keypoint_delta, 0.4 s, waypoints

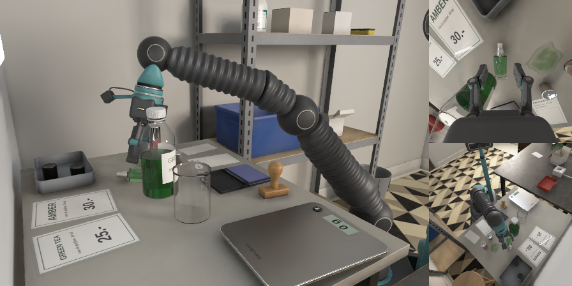R -177 255 698, -19 96 -19, 6 21 98, 53. Camera 317, 0 30 95, 100 -1 0

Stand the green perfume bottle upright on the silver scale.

R497503500505502504505501495
